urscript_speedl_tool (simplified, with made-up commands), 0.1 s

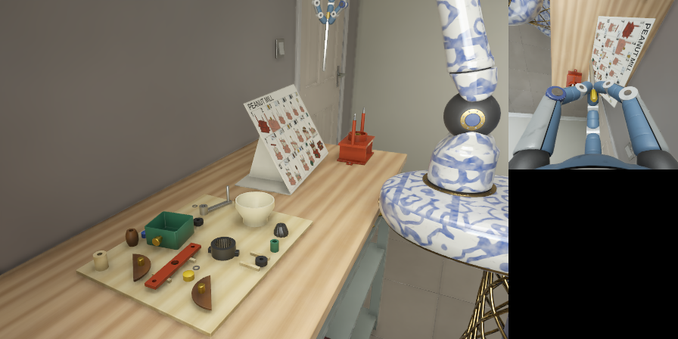R 208 -20 1137, -8 100 5, -70 -9 71, 3, tips 0 -10 146, 8 5 146, -8 4 146. Base. Camera 475, -1 35 94, 100 2 0

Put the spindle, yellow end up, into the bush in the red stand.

speedl(in_tool([-0.241, -0.037, 0.018, 0.00, -0.01, 0.15]), a=5)
rq_move(251)
set_thumb([0.000, 0.000, 0.000])
set_index([0.000, 0.000, 0.000])
set_middle([0.000, 0.000, 0.000])
set_base([0.000, 0.000, 0.00])
